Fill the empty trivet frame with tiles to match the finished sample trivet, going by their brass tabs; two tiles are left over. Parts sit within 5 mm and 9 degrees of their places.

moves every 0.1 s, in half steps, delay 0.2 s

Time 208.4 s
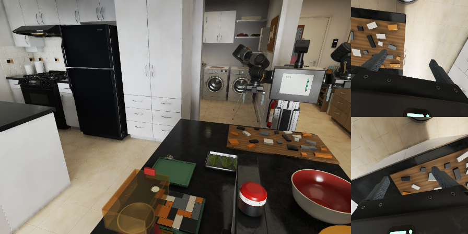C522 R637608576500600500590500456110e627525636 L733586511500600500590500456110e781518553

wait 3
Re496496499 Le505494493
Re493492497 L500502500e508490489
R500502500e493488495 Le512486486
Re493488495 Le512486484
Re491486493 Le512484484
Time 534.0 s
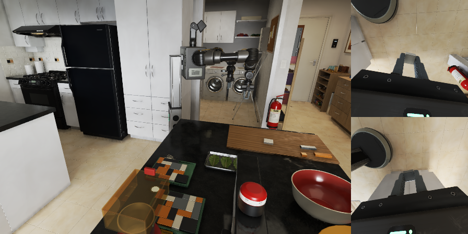C522 R662629682500600500599500488025e643531631 L648629787500600500555500584025e617534832

B424494577
B425494575
B426494574
B428495572
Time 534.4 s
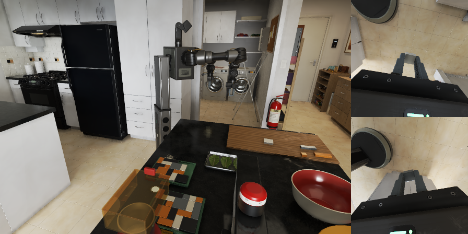C522 R631628710500600500599500514025e624531659 L590628807500600500531500595025e541534843

B430495570
B432495568
B435496565
B436496562
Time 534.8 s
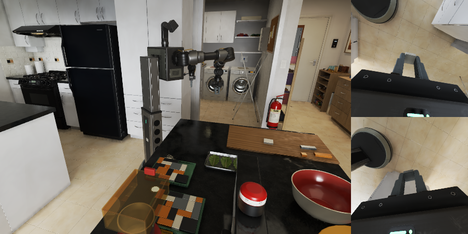C522 R604628725500600500594500533025e610531671 L545629812500600500512500599025e497534839

B441497558
B444497555
B448497551
R504502499 B451498548
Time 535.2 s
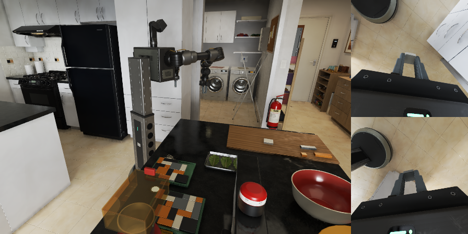C522 R574628734500600500586500551025e591531682 L500628808500600500492500600025e448534825

L502500500 B456498543
B460498538
L504500499 B465499534
B469499528
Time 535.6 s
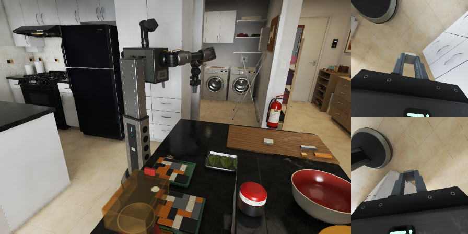C522 R551628737500600500577500563025e575531688 L466628799500600500477500597025e412534808

R504502499 B475499523
B480500518
R504502499 L504500501 B485500513
B490500510
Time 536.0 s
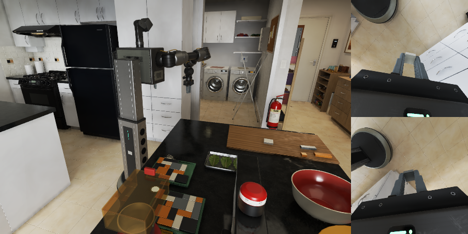C522 R535628737500600501571500571025e564531691 L445628790500600500468500595025e390534794

B495500506
B496500500
B491500492
B482500480
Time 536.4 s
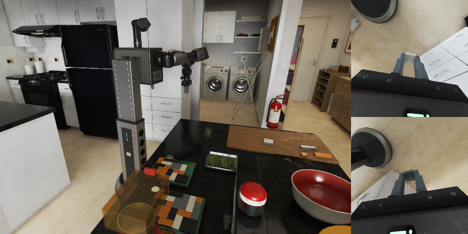C522 R531628735500600501569500572025e561531690 L440628786500600500465500594025e385534789

R499496492500500500500 L499498494 B472501467
B463501455
L500494488502502500500 B456502446
B448503437
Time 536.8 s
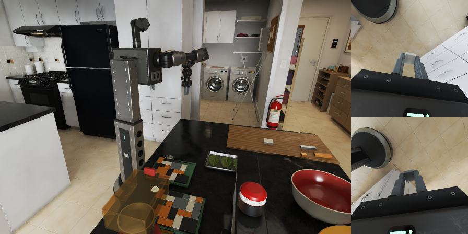C522 R532629722500600500573500568025e558531670 L444629779500600500471500596025e390534782

R500498498 L500498498 B442504430
B437505425
L498498498 B433506421
R497496494 B429506419
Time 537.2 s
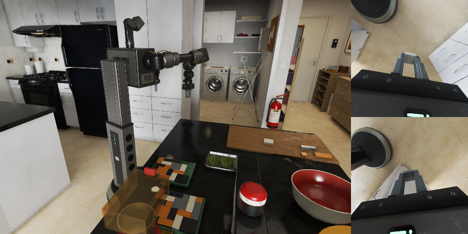C522 R532629688499600500582500557025e551531637 L453629757500600500487500599025e399534771

B428506419
B427507418
B427507419
B430506424
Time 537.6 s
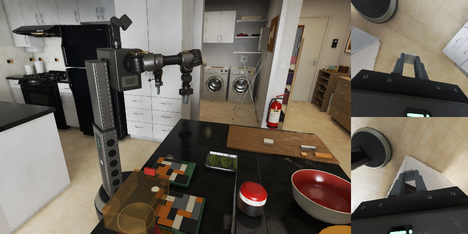C522 R521629637500600500593500536025e529531583 L461628723500600500510500600025e412534749

B433505429
B436505431
B442505436
R501500504 B449504443
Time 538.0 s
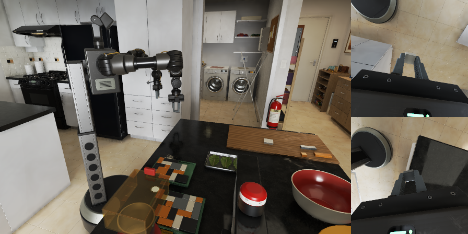C522 R495628585500600501599500511025e484531527 L459628684500600500535500594025e419534719

R503502504 B456503454
L503502504 B463502463
L501502506 B472502471
R503500506 B481502480
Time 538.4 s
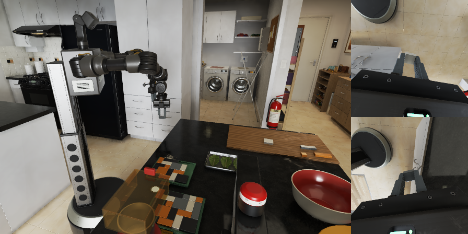C522 R472628556500600501600500494025e455531503 L453628659500600501550499587025e419534702

L503502504 B491501491
R505502503 B501501494
B511501486
B523501470
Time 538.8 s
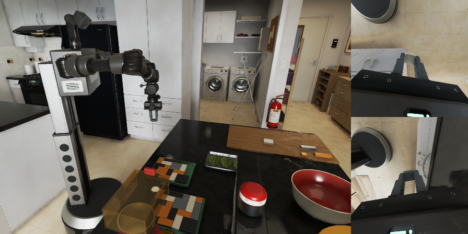C522 R464628549500600501599500489025e447531498 L449628653501600500554499584025e418534699

B534500453
R507504493 B544498439
L507502491 B552497430
R505504491 B558496425
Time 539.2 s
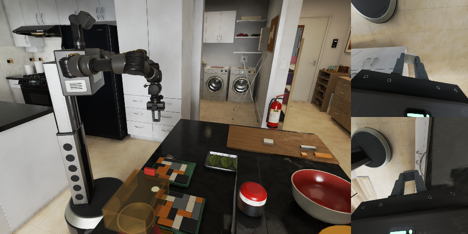C522 R471628542500600500598500482025e451531489 L464628646501600500560500580025e442534691

L503500495 B562495421
R498500500 B565495418
B566494418
B564495422
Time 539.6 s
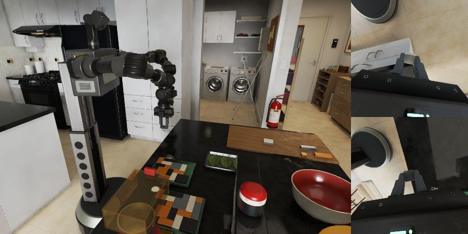C522 R485628513500600500593500462025e453531466 L500629617500600500575500566025e488534665

B560495428
B553496436
L495496505 B546496444
B536497458
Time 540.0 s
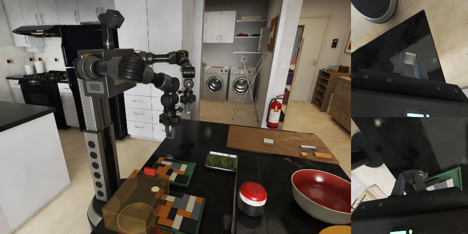C522 R492629486500600501584500445025e453531449 L527629585500600500586500550025e518534640

B526498472
R497496507 L495498507 B514498486
R499496508
hold
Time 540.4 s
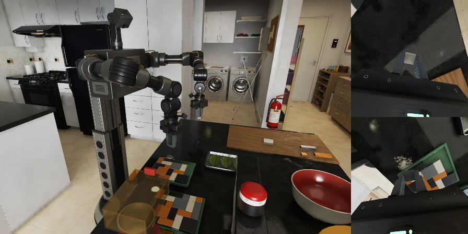C522 R493629465500600501575500434025e449531434 L541629558500600500593500537025e542534614

hold
hold
hold
hold
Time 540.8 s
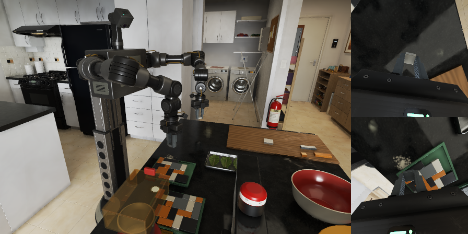C522 R493628466500600500575500434025e450531434 L541628559500600500593500537025e542534614

hold
hold
hold
hold
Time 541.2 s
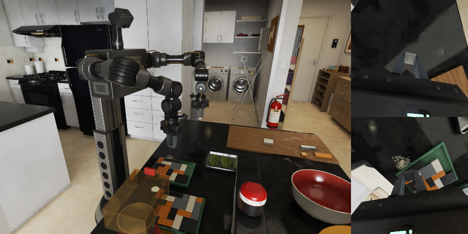C522 R494629465500600500575500434025e449531434 L541629559500600500593500537025e542534614

R524512482500484500500 B500500500
R549524464500468500500
R566536453500458500500
R568542455500454500500
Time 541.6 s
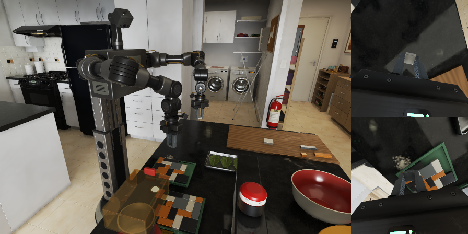C522 R495629465500600500577500437025e450531434 L541628559500600500593500537025e542534614

R549542466498460498500
R527534480498472498500
R509522493500486498500
hold
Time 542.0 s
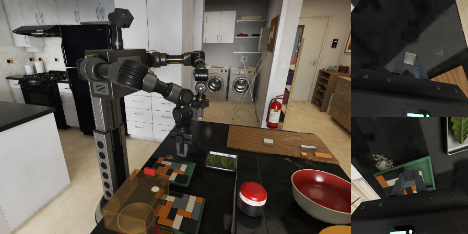C522 R507638455499600500593500464025e457537441 L541629559500600500593500537025e542534614

hold
hold
hold
R500514500
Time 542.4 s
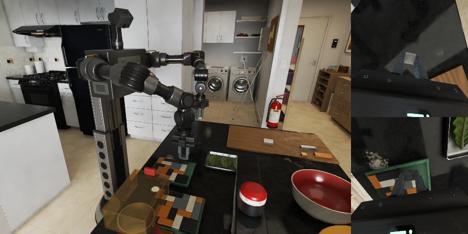C522 R508640455500600500595500468025e458538442 L541628559500600500593500537025e542534614

R500528500
R498534500
R500526500498498500500
R500518500
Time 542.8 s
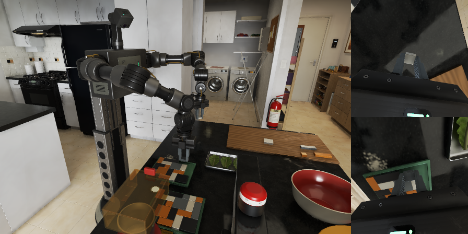C522 R508644455500600500595500468025e458540442 L541628559500600500593500537025e542534614

R500510500500500500500
R497504496
R497500492
R497500494
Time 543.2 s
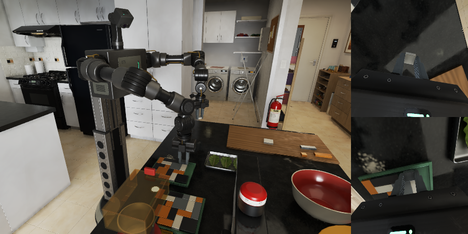C522 R508647455500600500595500468025e459542443 L541628559500600500593500537025e542534614

hold
R500504498
R500508498
R500510498
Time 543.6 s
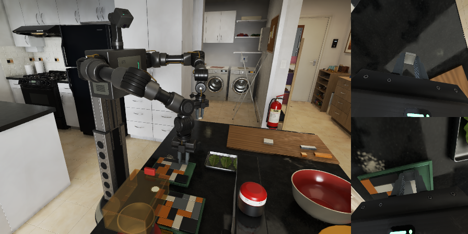C522 R508647454500600500595500468025e458543443 L541628559500600500593500537025e542534614

R500508500500500500510
R498504500500500500505
hold
hold
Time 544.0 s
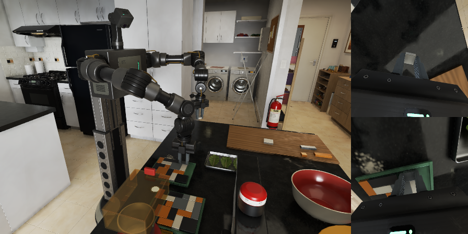C522 R508649454500600500595500468025e459544443 L541628559500600500593500537025e542534614

hold
hold
R500498502500500502500
R500494500502500510500
R500490500505500519500
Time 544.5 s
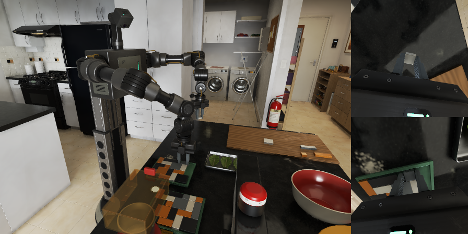C522 R508649454500600500595500468030e459544443 L541628559500600500593500537025e542534614

R500488500508500527500
R498488502510500527500
R499492504507500517500
R494496503
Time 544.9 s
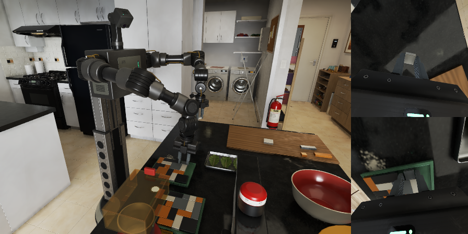C522 R508647454486599504594515468030e466545452 L541628559500600500593500537025e542534614

R484500502
R478500503
R481500505
R486500504
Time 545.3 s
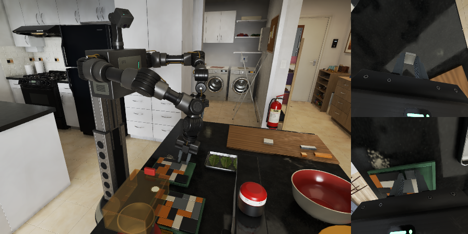C522 R507646455481598506593520469030e466545454 L541629559500600500593500537025e542534614

R492500503
hold
R502498500
R506496499
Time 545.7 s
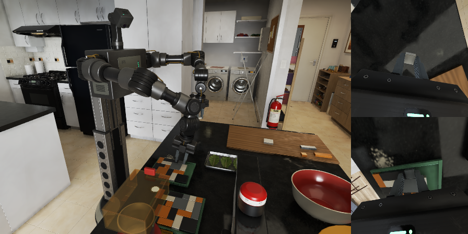C522 R504646456481598506593520469030e464544450 L541629559500600500593500537025e542534614

R506488499
R504474499498500498500
R508446497493500481500e459460448
R512420496488500461500e429440412
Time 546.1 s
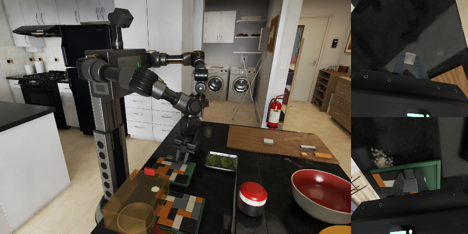C522 R504645455481598506593520469030e465544451 L541628559500600500593500537025e542534614

R507418495491500467500e438442429
R500440498496500485500e471462472
R498474502
R505490503
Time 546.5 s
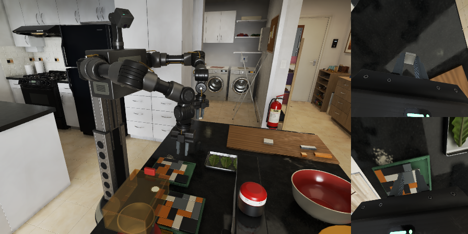C522 R506630454500600500595500468030e454532438 L541628559500600500593500537025e542534614

hold
hold
hold
hold
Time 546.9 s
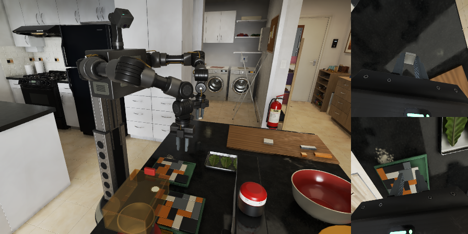C522 R507628455500600500595500468030e454532438 L542629559500600500593500537025e542534614

hold
hold
R500500500
hold
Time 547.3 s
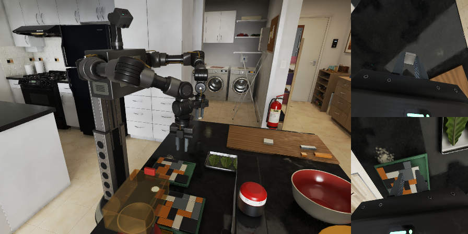C522 R506628455500600500595500468030e454532438 L541628559500600500593500537025e542534614

hold
hold
hold
B500500498
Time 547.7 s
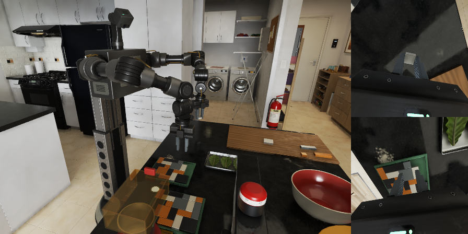C522 R506628455500600500595500468030e454532438 L541628559500600500593500537025e542534614

B500500490
B499500479
R497500496 B498500468
L497498494 B498500458
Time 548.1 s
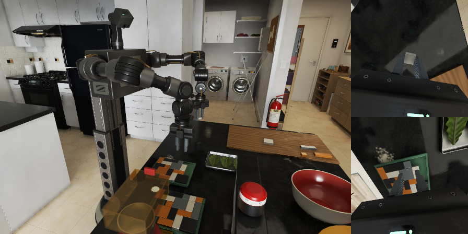C522 R505628454500600500594500467030e453532438 L541629558500600500593500537025e542534613

R495500497 B498500448
B497500439
R498500498 B497500433
L498500500 B496500427
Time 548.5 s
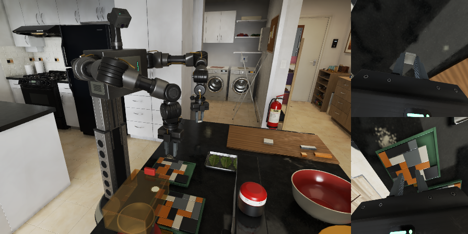C522 R487628441500600500589500454030e429532432 L537628539500600500597500523025e546534590

R496500501 B496500423
L498498498 B496500419
B496500418
B496500418
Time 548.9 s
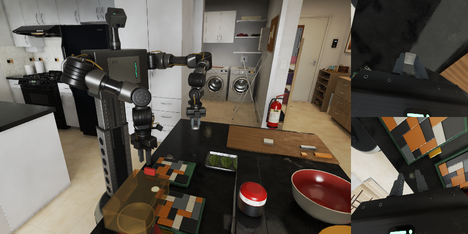C522 R460628428500600500579500439030e405532429 L528629515500600500600500505025e546535567

B496500418
B496500422
B496500428
B497500434
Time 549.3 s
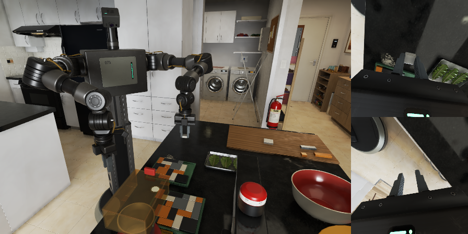C522 R418629419500600500560500420030e362532436 L506628484500600500598500478025e536534526

B497500441
L502500502 B497500450
L503500504 B498500461
R504498501 L503500504 B499500471
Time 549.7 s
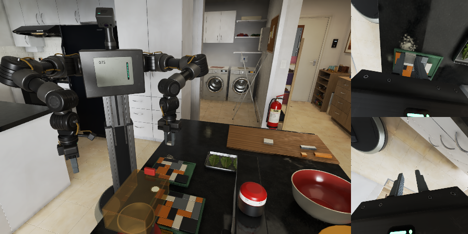C522 R388629419500600500544500410030e337532446 L487628467500600500592500460025e525534504

B499500481
hold
R504500499 L504500501
hold
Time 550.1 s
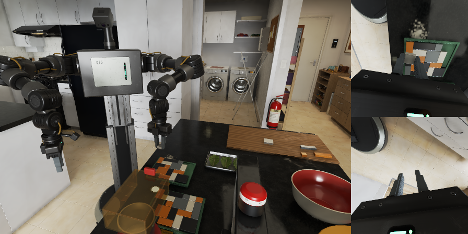C522 R376628421500600500537500407030e330532450 L479628461500600500589500454025e521534497

L502500502
hold
hold
hold
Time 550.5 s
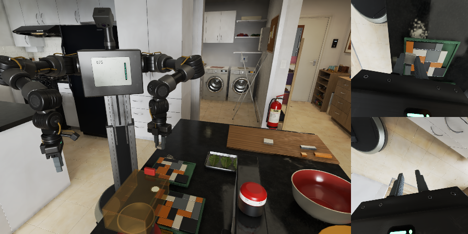C522 R377628421500600500537500407030e330532450 L479629461500600500588500453025e521534497

hold
hold
R500498536 L523504494500498500500
R497498571 L549508488500494500500
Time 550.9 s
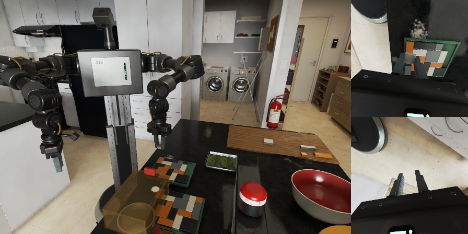C522 R377628421500600500537500407030e330532450 L479628461500600500588500453025e521534497

R497498583 L576514484500490502500
R499498571 L594516479500488500500
R501500546 L607520475500488500500
L603522476500488500500
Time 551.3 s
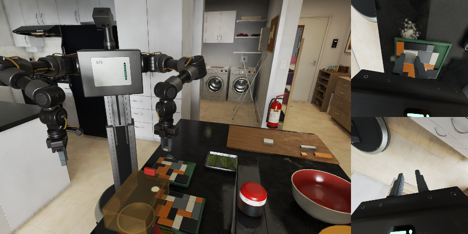C522 R376628433500600499537500407030e326531450 L490630459499600500591501458025e525536500

L592528477498490498500e518512513
L574530482498490498500e509510507
L547528489e502512502
L523524494500496500500e497518496
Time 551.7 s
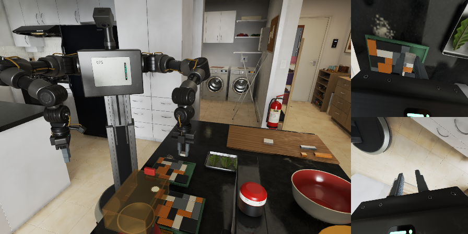C522 R377628437500600500537500407030e324532451 L511636453499600500594501466025e530539504

L508518499
L502506500500498498500
hold
hold
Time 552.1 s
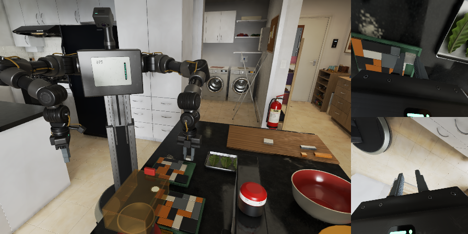C522 R376628437500600500537500407030e324531451 L514640453499600500594501467025e530541504

hold
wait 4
L498514500
L498528500
L498534502
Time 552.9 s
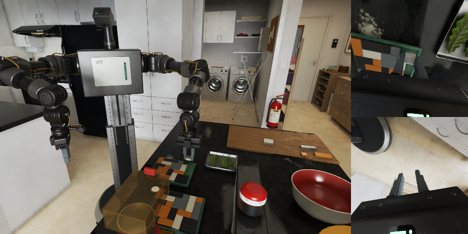C522 R376628437500600500537500407030e324532451 L514640453500600500595500468025e530541504

L500526500
L500516500
L500510500
L498504498
